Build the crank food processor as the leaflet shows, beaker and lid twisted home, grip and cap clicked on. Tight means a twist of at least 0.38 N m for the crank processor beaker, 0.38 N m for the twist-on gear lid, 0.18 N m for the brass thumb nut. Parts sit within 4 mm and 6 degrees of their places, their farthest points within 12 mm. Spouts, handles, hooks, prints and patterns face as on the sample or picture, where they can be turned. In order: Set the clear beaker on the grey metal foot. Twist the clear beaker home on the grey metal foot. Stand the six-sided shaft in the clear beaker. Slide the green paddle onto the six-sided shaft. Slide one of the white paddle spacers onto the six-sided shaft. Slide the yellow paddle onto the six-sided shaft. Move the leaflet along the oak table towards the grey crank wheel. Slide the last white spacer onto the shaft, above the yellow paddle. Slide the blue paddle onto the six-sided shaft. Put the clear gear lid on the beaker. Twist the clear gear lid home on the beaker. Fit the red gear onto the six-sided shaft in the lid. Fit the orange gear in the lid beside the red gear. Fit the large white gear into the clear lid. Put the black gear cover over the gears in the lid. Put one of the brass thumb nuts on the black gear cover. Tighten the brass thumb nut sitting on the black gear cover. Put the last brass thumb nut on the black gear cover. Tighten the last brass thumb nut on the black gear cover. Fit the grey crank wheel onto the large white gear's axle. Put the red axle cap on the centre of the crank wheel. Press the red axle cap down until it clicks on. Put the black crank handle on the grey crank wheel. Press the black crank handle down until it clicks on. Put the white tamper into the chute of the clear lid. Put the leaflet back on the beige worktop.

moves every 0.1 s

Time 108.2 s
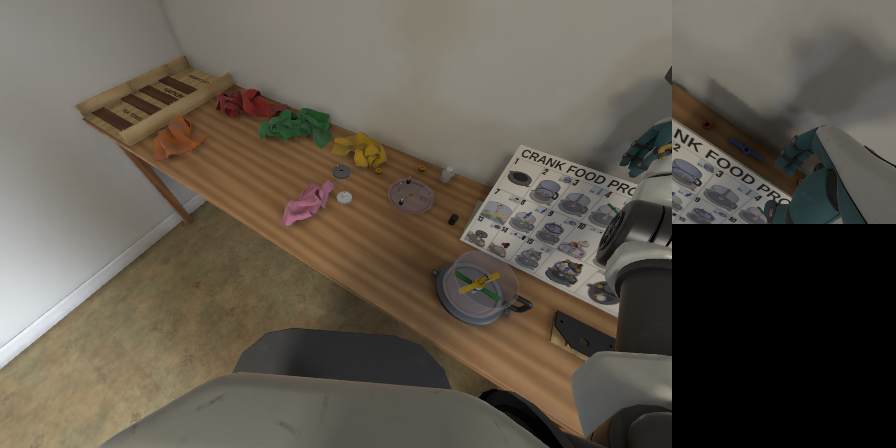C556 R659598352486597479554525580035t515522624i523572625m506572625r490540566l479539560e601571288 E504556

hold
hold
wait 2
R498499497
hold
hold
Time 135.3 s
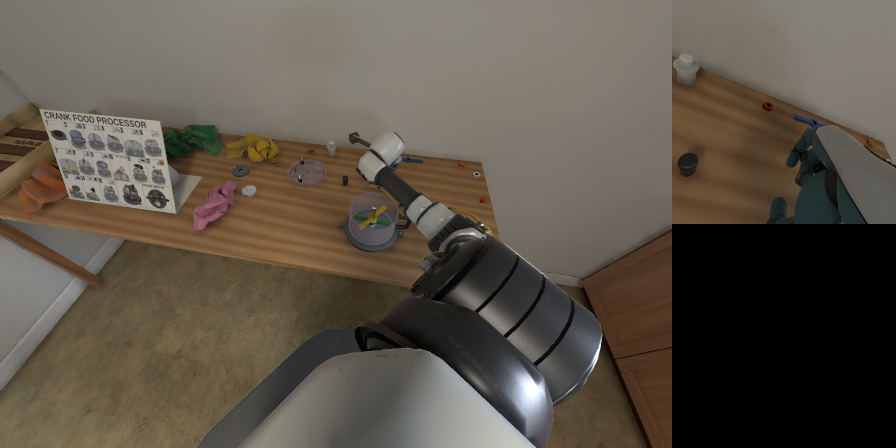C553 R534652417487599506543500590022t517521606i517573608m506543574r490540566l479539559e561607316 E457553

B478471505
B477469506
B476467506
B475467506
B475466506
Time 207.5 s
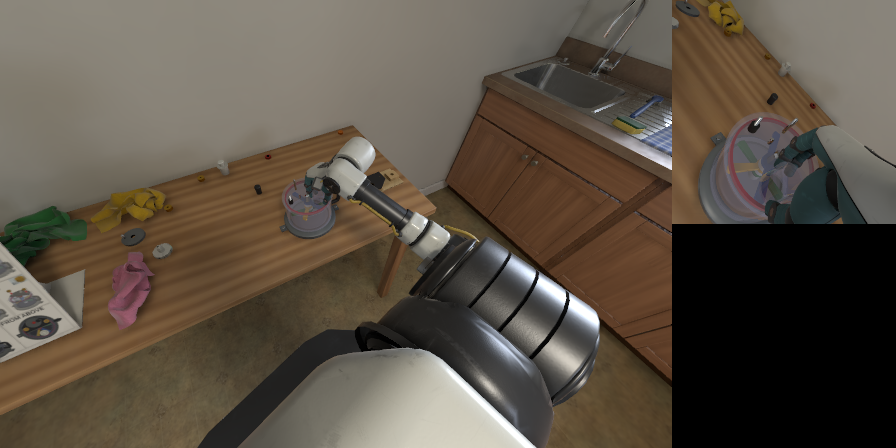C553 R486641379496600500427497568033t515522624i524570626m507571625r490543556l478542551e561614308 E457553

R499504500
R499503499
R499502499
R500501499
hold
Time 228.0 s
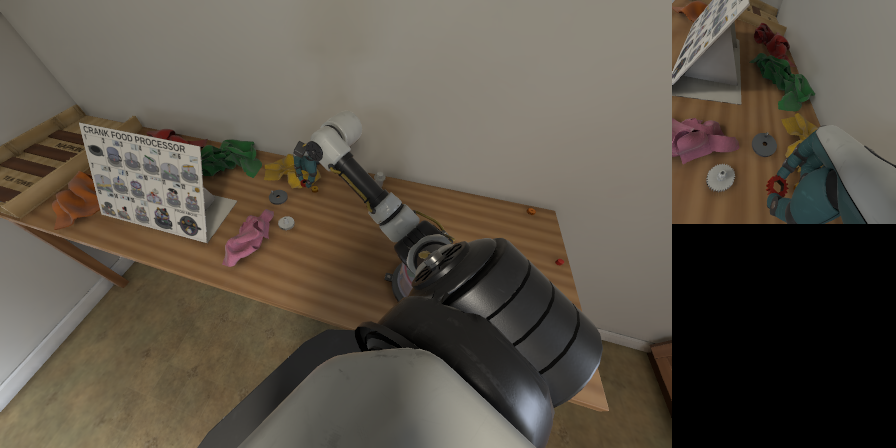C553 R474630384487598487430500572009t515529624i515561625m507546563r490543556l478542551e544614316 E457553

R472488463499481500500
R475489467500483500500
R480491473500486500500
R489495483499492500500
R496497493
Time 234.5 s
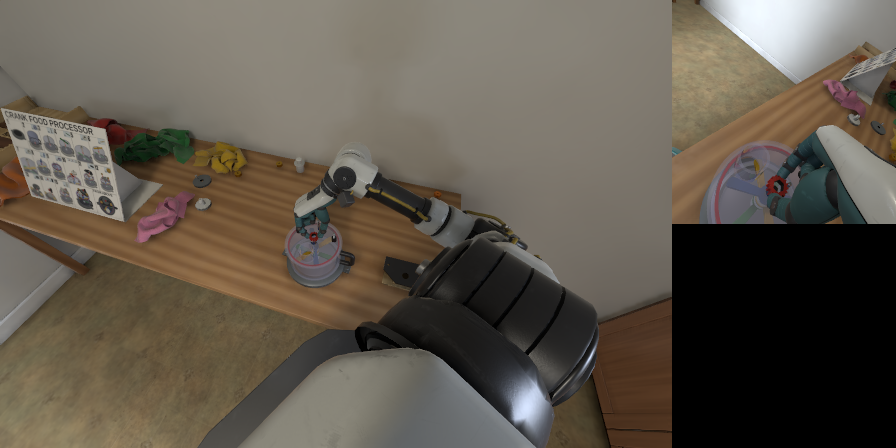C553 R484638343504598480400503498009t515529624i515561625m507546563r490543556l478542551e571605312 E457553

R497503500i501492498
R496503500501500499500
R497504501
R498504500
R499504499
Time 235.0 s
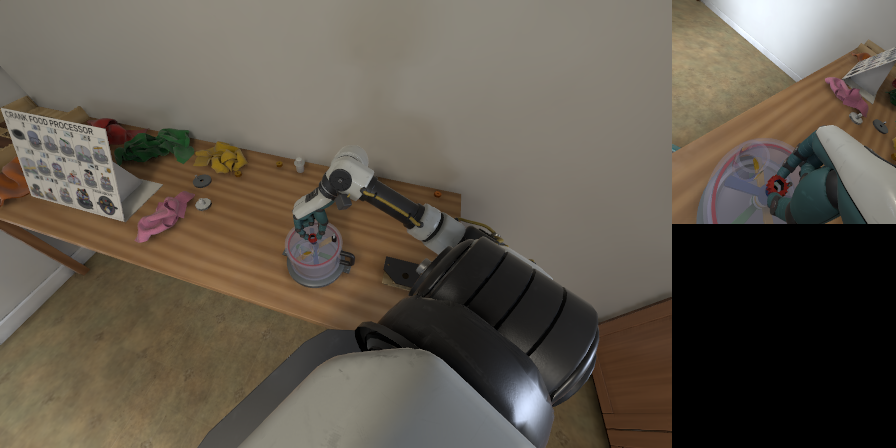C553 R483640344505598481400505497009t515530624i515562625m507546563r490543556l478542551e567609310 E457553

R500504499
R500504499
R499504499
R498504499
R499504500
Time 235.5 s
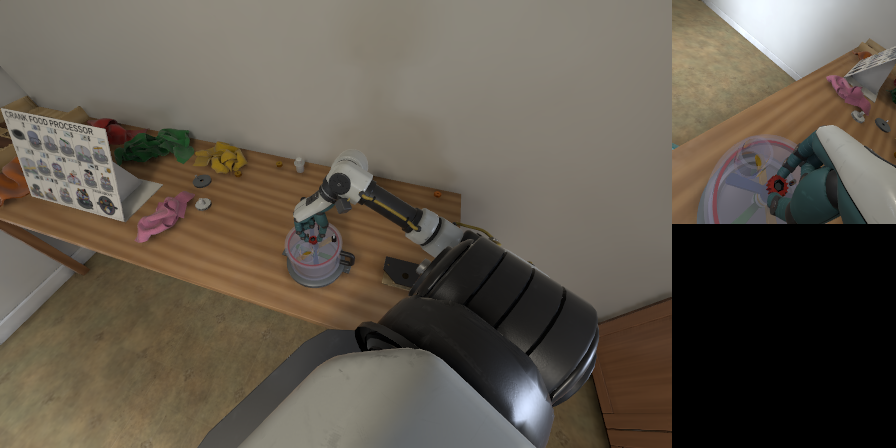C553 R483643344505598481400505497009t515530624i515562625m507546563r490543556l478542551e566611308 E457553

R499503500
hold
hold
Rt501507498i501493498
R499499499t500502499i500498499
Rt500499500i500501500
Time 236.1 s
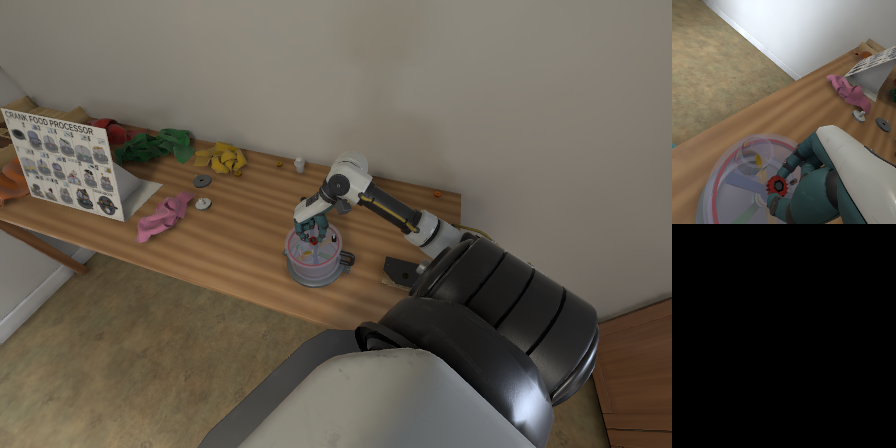C553 R483644344505598481400504497010t515529624i515562625m507545563r490543556l478542551e566611308 E457553

R499497499t500497500i500503500
R499490500t500496500i500505500
R499482501
R498474503t500499500i500504500m500500502r500499502l500499501
R497469505m500499506r500498506l501498505
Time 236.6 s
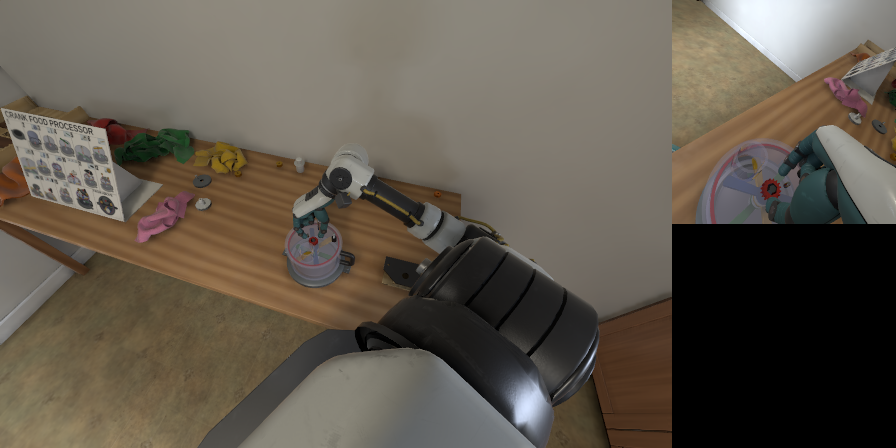C553 R483638345505598481400505497017t515525624i515567625m507545563r490543556l478542551e568607311 E457553

R497470506r500499504l500499504
R497476506m500500506r501497504l501498504
R498486503r500498504l501498503
Rl501499503
R499498499m500500502r500500502
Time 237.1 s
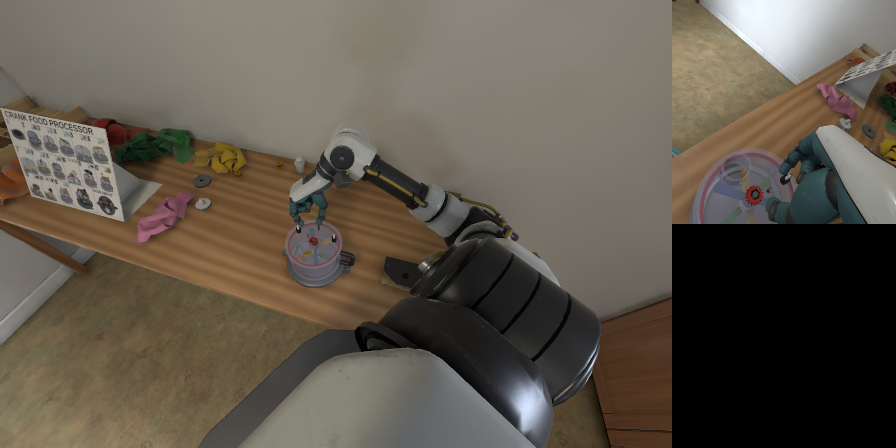C553 R483628347505598481400505497017t515525624i515569625m507545571r490539564l479539558e568602317 E457553

Rr500500502l500500501
Rr500501502l500500501
R498500502500503500500t500497500i500503500m500500501
R496501506500508500500
R495501511499513500500m499499501
R493501513499517500500
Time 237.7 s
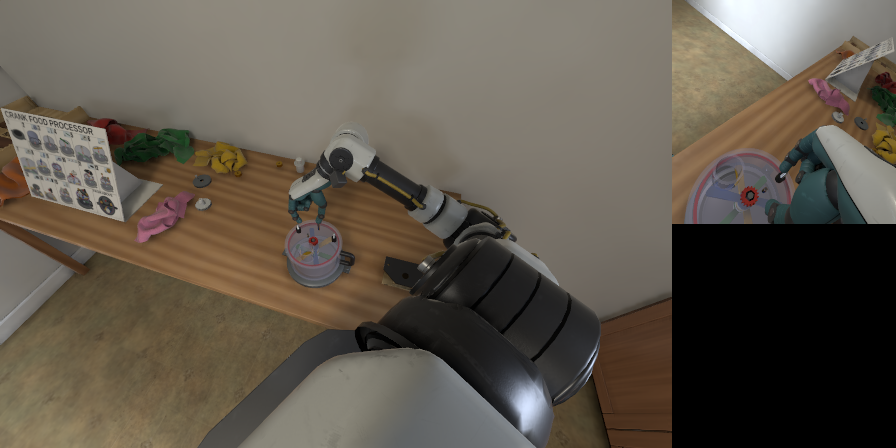C553 R482629350503598480400505507021t515522624i515572625m506544573r490540566l478539559e567603316 E457553

R493502515500519500500m500499501
R493503514500519500500
R495503514500519500500m500500501
R496503514501519500500
R499504515501520500500
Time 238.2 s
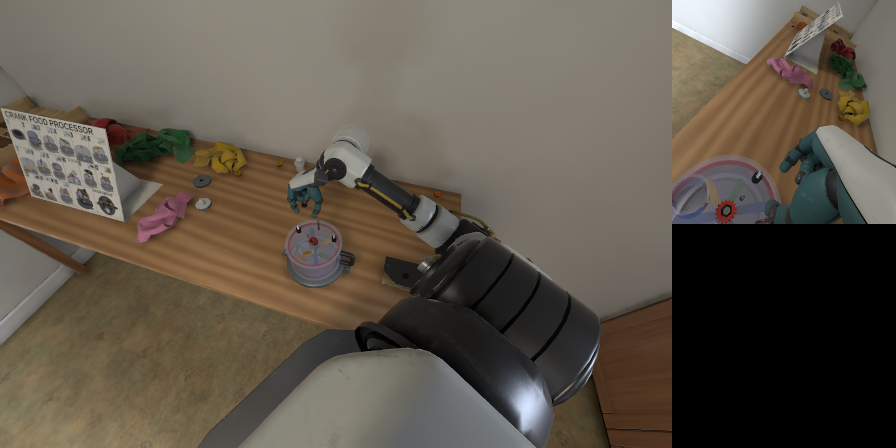C553 R479631357496598479409505540021t515522624i516572625m506544574r490540566l478539559e563609313 E457553

R500505514500519500500
R502505514500519500500
R504506514501519500500
R506506513501519500500
R507506513500519500500
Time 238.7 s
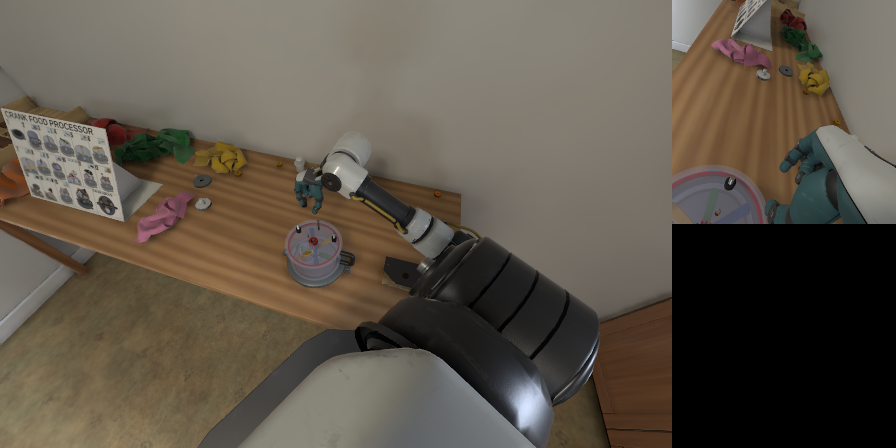C553 R480634365489598482427504569021t515522624i516572625m506544574r490540566l478539559e562613309 E457553

R508506513500519501500
R510507514501519500500
R513508514501519500500
R516507514501519500500
R518507513500519500500
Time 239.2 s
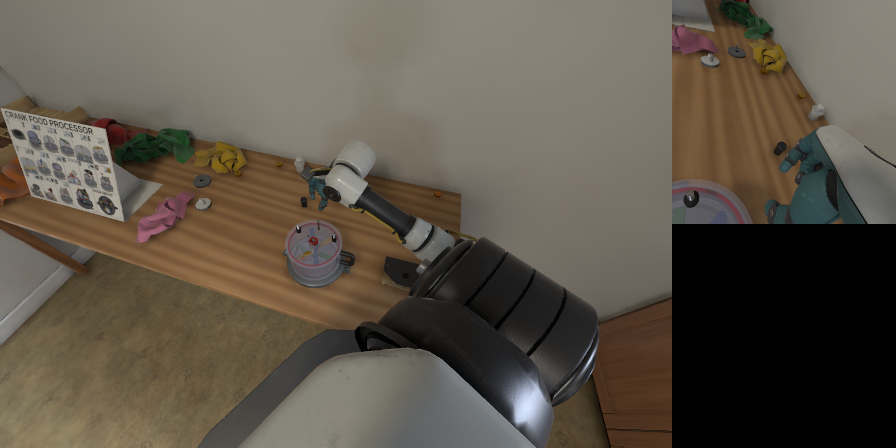C553 R486638373482598487455503589021t515522624i516572625m506544574r490540566l478539559e564614306 E457553

R519507513500519500500
R519507512501519500500
R520507512501519500500
R522506513501519500500
R526507514500519500500
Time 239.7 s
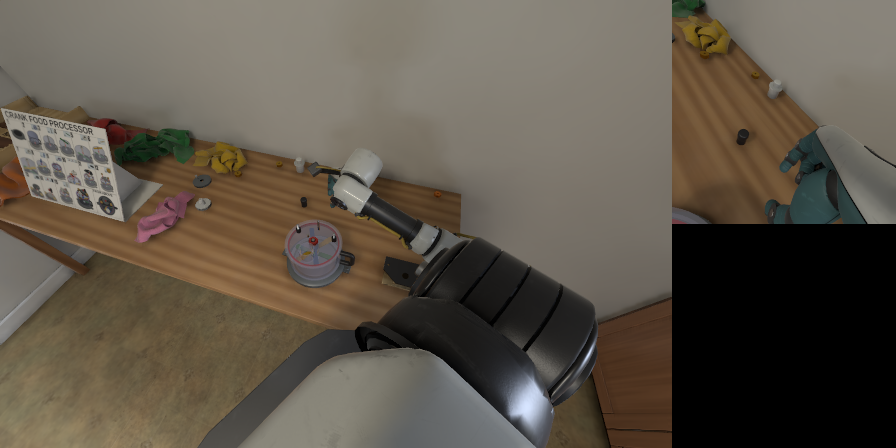C553 R497643381479598495487503599021t515522624i516572625m506544574r490540566l478539559e568613304 E457553

R529507514500519500500
R531508513501519500500
R531507512501519500500
R530506512500519500500
R532506512500520499500
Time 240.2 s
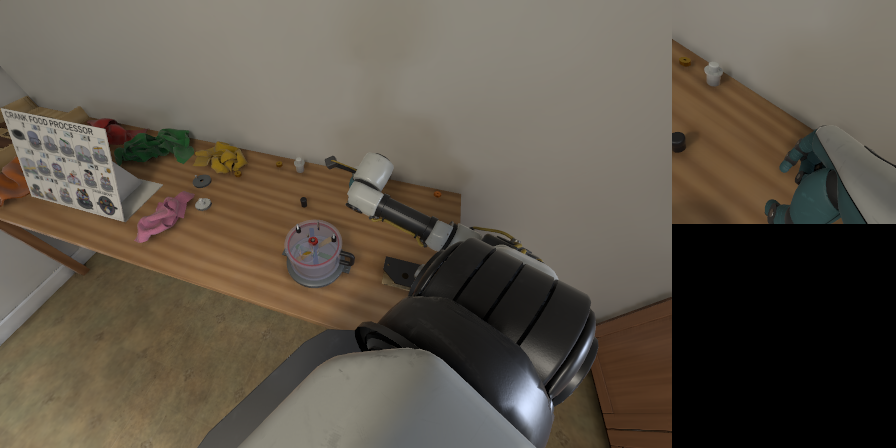C553 R513647388478597502521502598021t515522624i516572625m506544574r490540566l478539559e575607305 E457553

R535506513501519499500
R539507513501519500500
R541507513501519500500
R543507512500519500500
R544506512500519499500
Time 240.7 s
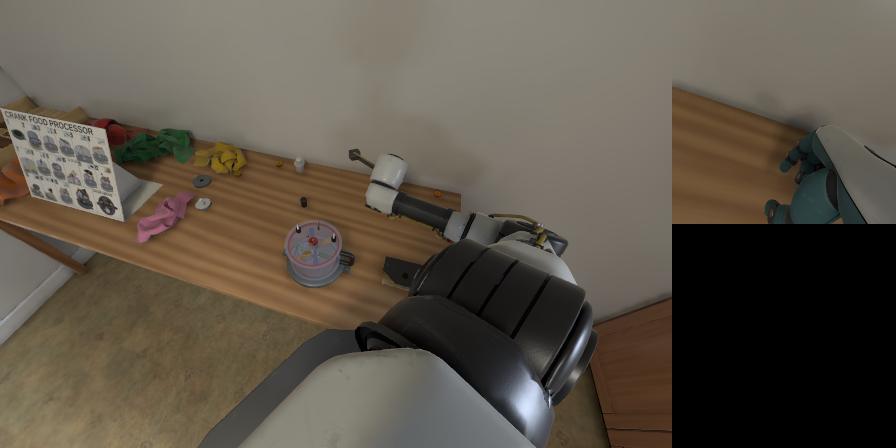C553 R533651395480597511553502585021t515522624i516572625m506544574r490540566l478539559e583597307 E457553

R543506512501519499500
R543506512501519500500
R546506511500519500500
R550505512500519499500
R552506512501518499500
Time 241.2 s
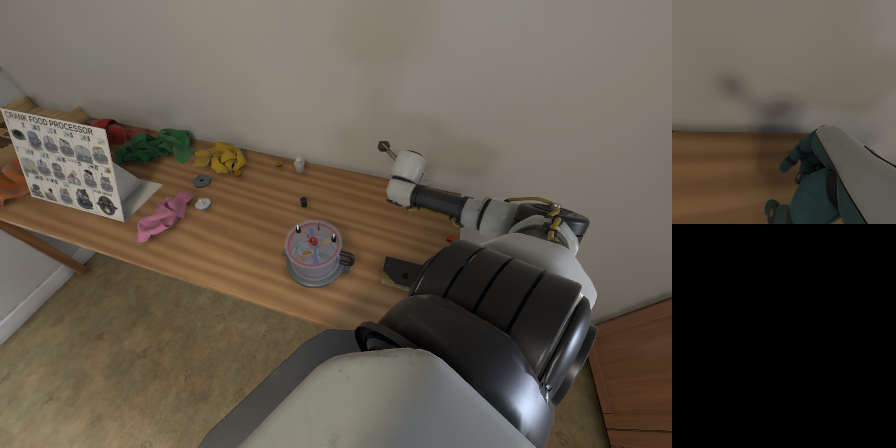C553 R557655402485597517578501562021t515522624i516572625m506544574r490540566l478539559e586589310 E457553

R552506511501518499500
R554506511501518499500
R553505511500518500500
R549505510500517500500
R541503509501515499500
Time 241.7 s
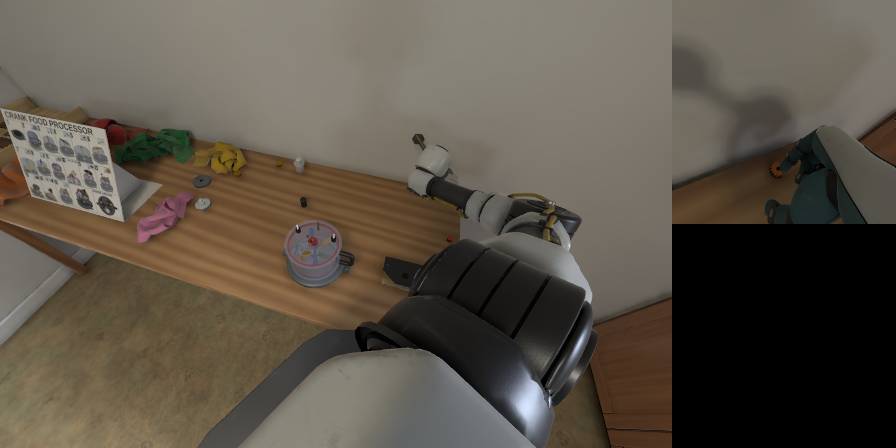C553 R585659409491597521594501535021t515522624i516572625m506544574r490540566l478539559e583591312 E457553

R527502505501510499500
R512500501
hold
hold
hold
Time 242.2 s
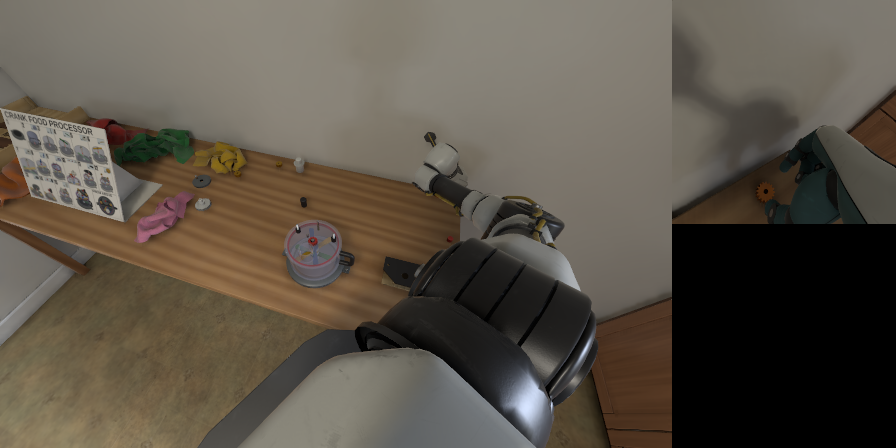C553 R592660411494597523596500527021t515522624i516572625m506544574r490540566l478539559e580594313 E457553

hold
hold
R499497498
hold
hold
hold
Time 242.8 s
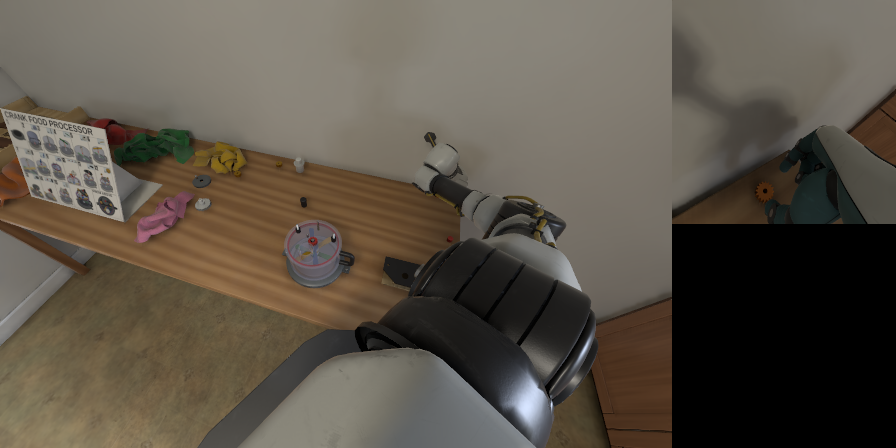C553 R592660411494597523596500527021t515522624i516572625m506544574r490540566l478539559e580593313 E457553

R500508503500501500500
R499519505500502500500
R497525503
R497521501
R499511499
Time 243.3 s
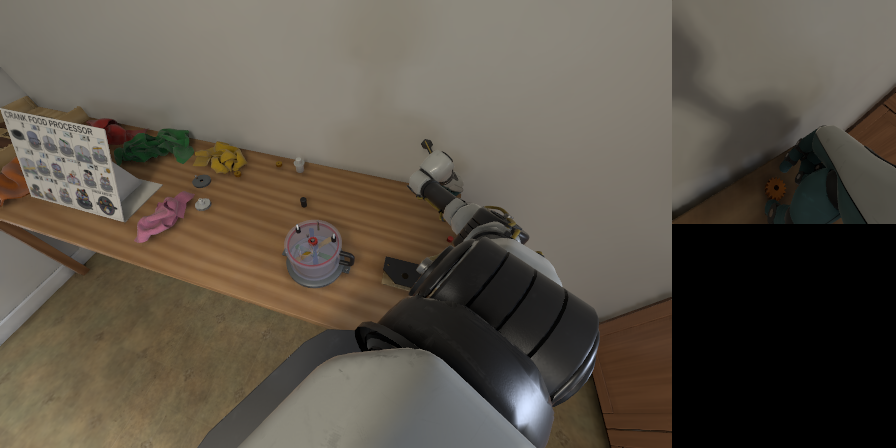C553 R592669412494597523597500525021t515522624i516572625m506544574r490540566l478539559e570602315 E457553

R499503498
hold
hold
hold
Rt500504500i499496500
hold
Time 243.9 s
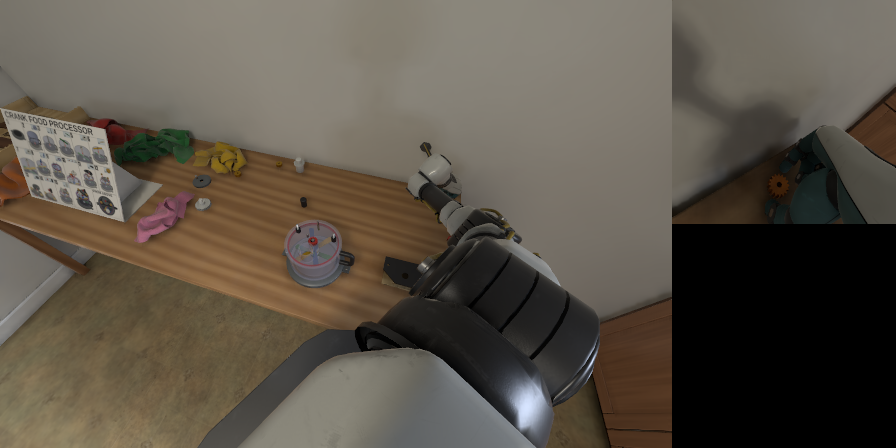C553 R592670412494597523597500525020t515523624i515571625m506544574r490540566l478539559e568603315 E457553

Ri500495500
Rt500503500i500495500
Ri500495500
Rt500503501i500495500
Rt500503501i501494500
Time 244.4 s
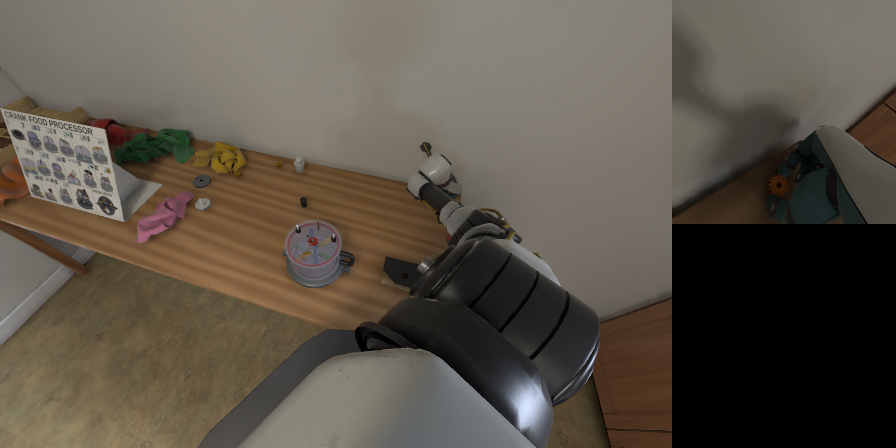C553 R592670412494597523597500525012t515528624i515565626m506544574r490540566l478539559e568603315 E457553

Rt500504500i501494500
Rt500502499i500497499
Rt500507498i500493498m500500498r500500499l501501499
Rt501511497i501490496m500500497r500500497l501500497
Rm500500497l501500497
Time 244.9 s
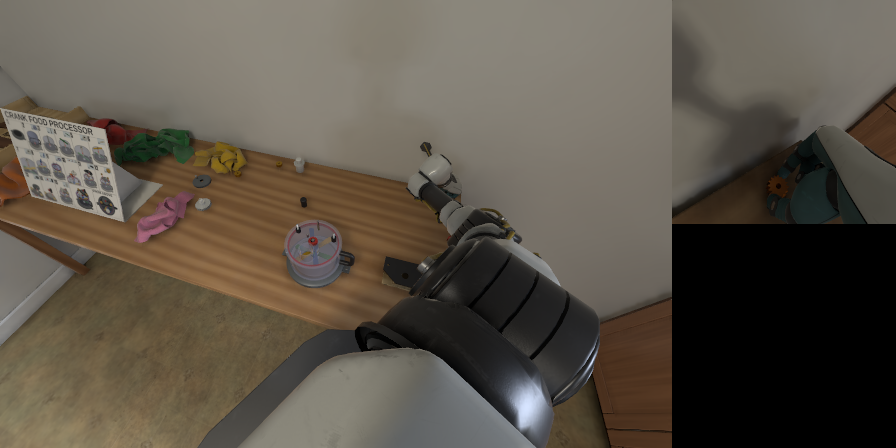C553 R592670412494597523597500525009t515529624i515562625m506544573r490540565l479539558e568603315 E457553

Ri501492498m500500497r500500497l501500497
Rt501507499i501495499m500500497r500500497l501500498
Rt500506499i500496499m500500497l500501498
Ri501495499m500500497r500501498
hold
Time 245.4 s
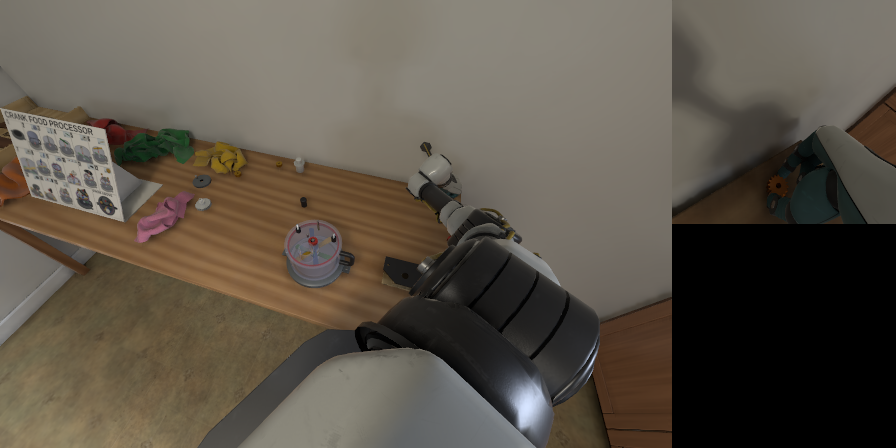C553 R592670412494597523597500525009t515529625i515563626m506544569r490540561l479540555e568603315 E457553

R498496499
R492485498500499500500
R483474497
R468474494500497500500i501494498
R454483491500496500500t501507498i501493498
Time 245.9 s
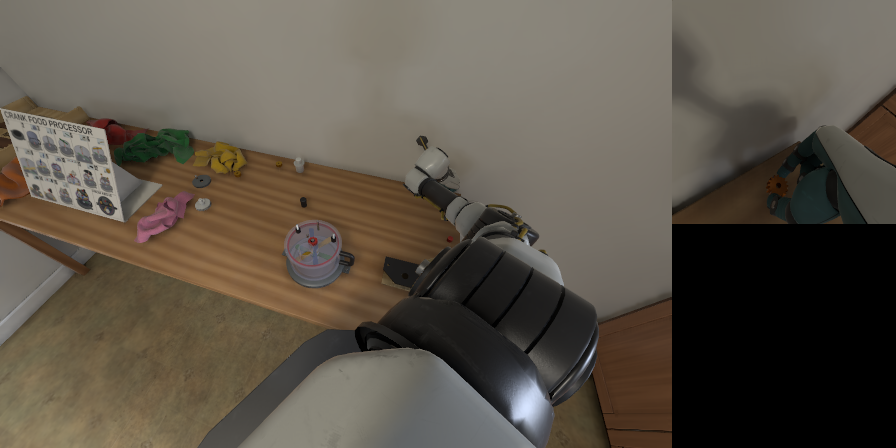C553 R585663411494597523596500527009t515529625i516563626m506544567r490541560l479540554e574600313 E457553

R446488491500496500500t501508498i501492498m500500499r500501499l500501499
R445490491500496500500t501509498i501491498m500500498r500501498
R446490492500496500500t501510497i501490497m500500497r500501497l500501498
R446490492500496500500t501511497i501489496
R445490492500496501500t501509498i501491497m500501498r499501498l500501498
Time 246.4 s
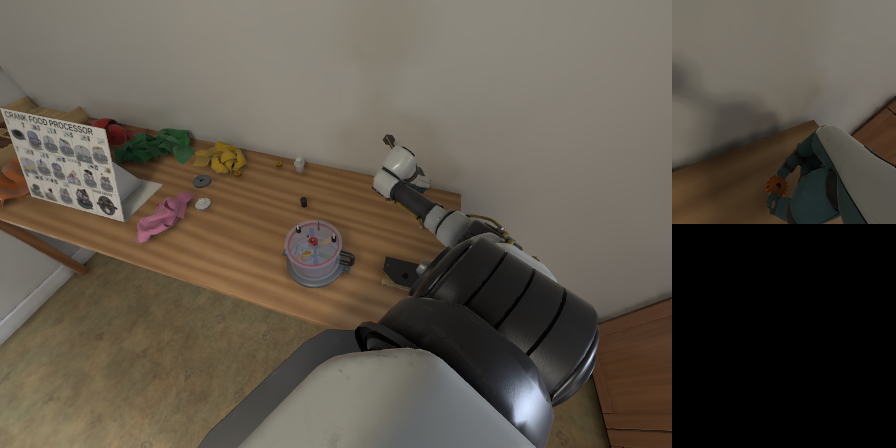C553 R558658407492597523594499533009t515529624i515562625m506544564r490542558l478541552e568607311 E457553

R445490492500496501500t501508498i501492498
R447490492500496500500t500505499i501495499m500500501l501500500
R445490491500496500500m500499502r500499502l501499502
R446490491500496500500m500499503
R447490492500496500500r500499502l500499502
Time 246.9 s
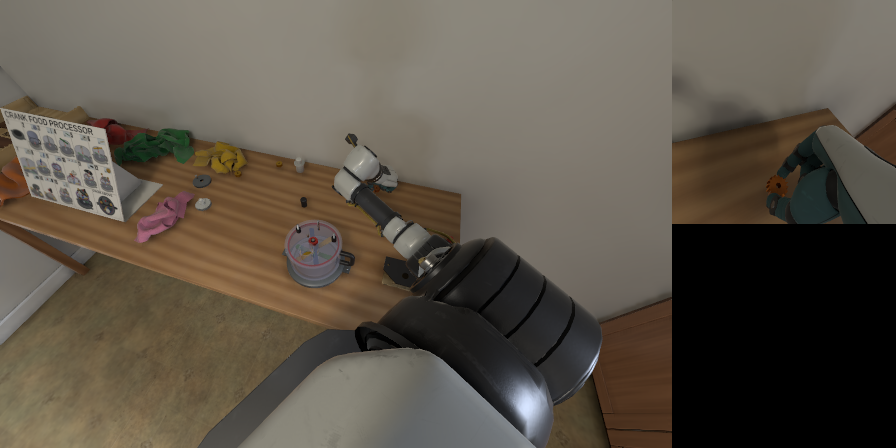C553 R531654403490597522592500540009t516529624i516563626m506544565r490542558l479541553e548618310 E457553

R455492493500496500500
R465493494500497500500
R480495496
R492497498
hold
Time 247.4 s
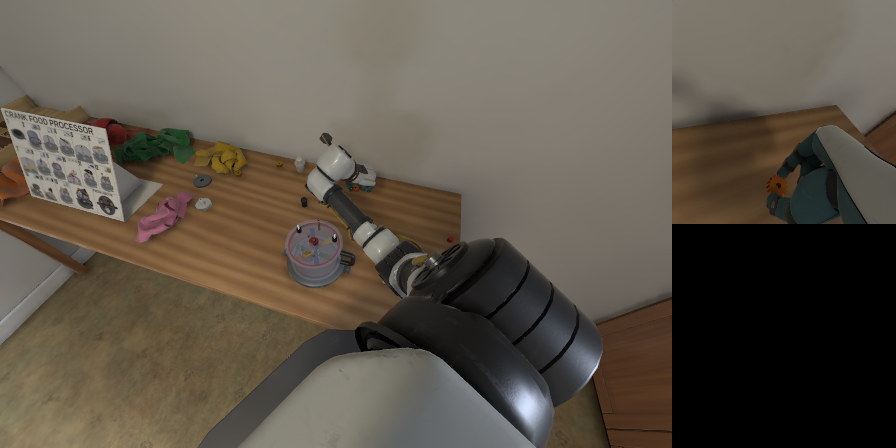C553 R516651401490597522590500544009t516529624i516563626m506544566r490541559l478540554e535621309 E457553

hold
hold
hold
hold
B495504495
B486511487
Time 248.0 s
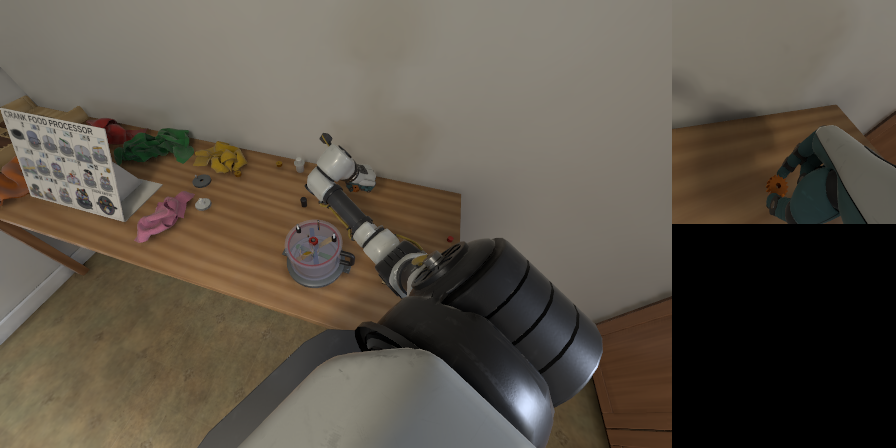C553 R516651401489597522590500544009t516529624i516563626m506544566r490541559l478540554e535621308 E457553

B476519479
B468526472
B462532466
B458536462
B457536461
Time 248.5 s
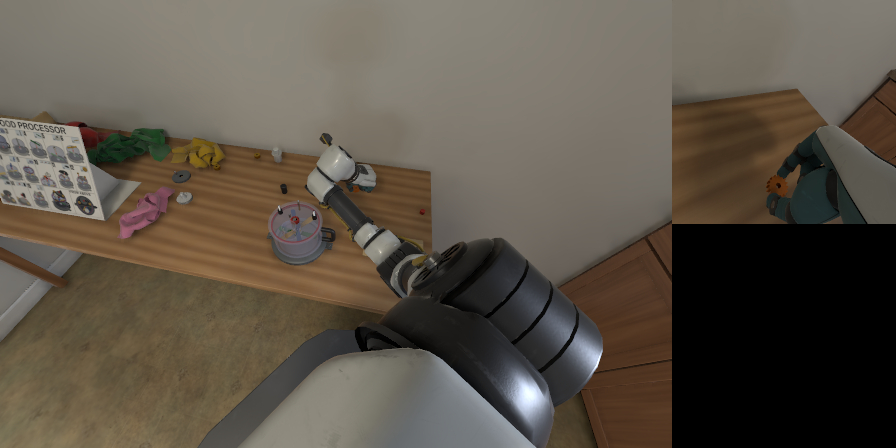C553 R516651400489597522590500544009t516529624i516563626m506544566r490541559l478540554e535621308 E457553

B457535461
B461533464
B467528469
B473522475
B482514484
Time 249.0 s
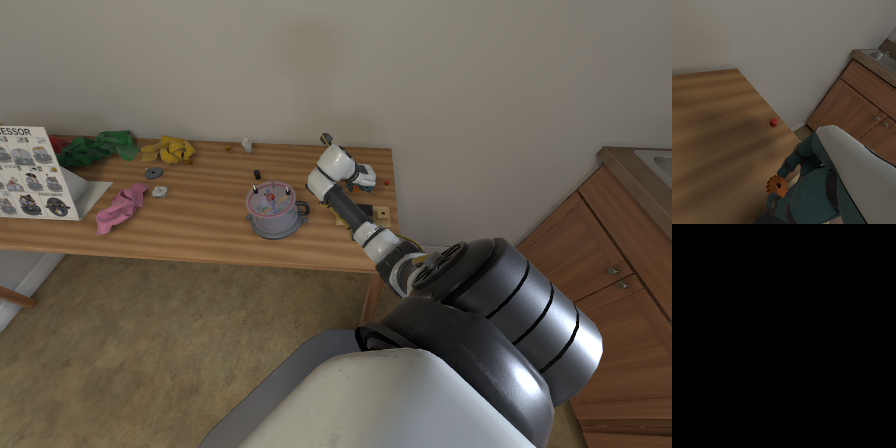C553 R516651402489597522590500544009t516529624i516563626m506544566r490541559l478540554e535621311 E457553

B492507493
hold
hold
hold
hold
